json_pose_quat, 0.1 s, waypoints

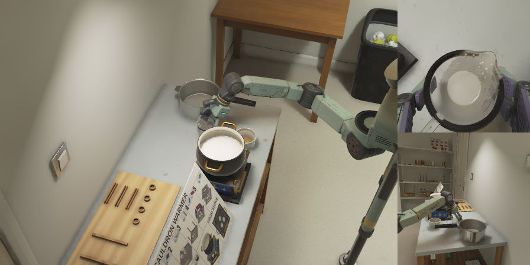R 857 108 55, 30 40 -87, 80 -60 0, 80. Base. Camera 147 1339 1506, 36 -59 -72, -86 -51 -1
{"arm": {"position": [0.857, 0.108, 0.055], "rotation": [0.115, -0.864, -0.433, -0.230], "gripper": 0.080}, "base": [0.000, 0.000, 0.000]}

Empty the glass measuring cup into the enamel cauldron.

{"arm": {"rotation": [0.116, -0.866, -0.429, -0.227], "gripper": 0.092}}
